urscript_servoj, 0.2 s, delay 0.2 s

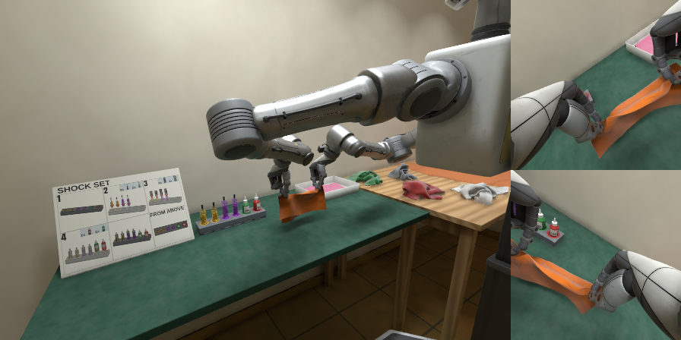R joints 53 10 -73 112 26 -104 99, 483 132 150, -16 9 -98, 99 -3 -16, 0, tips 18 45 132, 18 60 134, 7 49 68, -11 47 60. L joints 32 80 -62 136 35 -60 78, 488 303 151, -16 -8 -98, -99 2 16, 0, tips 17 -42 133, 18 -59 134, 7 -49 67, -11 -47 60. Torso joints 793. Base. Camera -241 766 482, 88 -41 -25, -44 -90 -6
servoj([0.9277, 0.1790, -1.2749, 1.9489, 0.4490, -1.8227, 1.7323]) # right
rq_move(255) # right
set_thumb([0.018, 0.045, 0.132]) # right
set_index([0.018, 0.060, 0.134]) # right
set_middle([0.007, 0.049, 0.068]) # right
set_ring([-0.011, 0.047, 0.060]) # right
servoj([0.5564, 1.3876, -1.0751, 2.3758, 0.6113, -1.0556, 1.3537]) # left
rq_move(255) # left
set_thumb([0.017, -0.042, 0.133]) # left
set_index([0.018, -0.059, 0.134]) # left
set_middle([0.007, -0.049, 0.067]) # left
set_ring([-0.011, -0.047, 0.060]) # left
set_torso([0.793])
set_base([0.000, 0.000, 0.0000])

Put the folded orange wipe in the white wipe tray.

servoj([0.9282, 0.1784, -1.2750, 1.9483, 0.4496, -1.8238, 1.7321]) # right
set_thumb([0.020, 0.066, 0.123]) # right
set_index([0.022, 0.040, 0.124]) # right
set_middle([0.007, 0.048, 0.068]) # right
servoj([0.5558, 1.3884, -1.0746, 2.3755, 0.6118, -1.0537, 1.3535]) # left
set_thumb([0.019, -0.066, 0.123]) # left
set_index([0.023, -0.036, 0.123]) # left
set_middle([0.007, -0.048, 0.068]) # left
set_base([0.000, -0.011, -0.0020])
